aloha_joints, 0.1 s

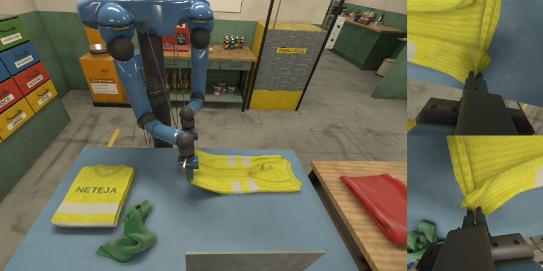R joints -12 12 96 -1 -100 -137, 532 -127 916, 14 1 -99, 52 85 9, 9. L joints -44 -1 112 -7 -105 10, 359 -17 915, 15 1 -99, -53 -85 -9, 7. Torso joints 756. Base. Camera 1036 -435 1690, -61 46 -65, 57 82 5
[-0.764, -0.022, 1.958, -0.115, -1.830, 0.167, 0.08, -0.202, 0.218, 1.668, -0.015, -1.741, -2.384, 0.09, 0.756, 0.000, 0.000, 0.000]

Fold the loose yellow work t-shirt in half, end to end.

[-0.770, -0.033, 2.023, -0.129, -1.841, 0.166, 0.04, -0.217, 0.210, 1.731, -0.046, -1.762, -2.380, 0.09, 0.756, 0.000, 0.000, 0.000]
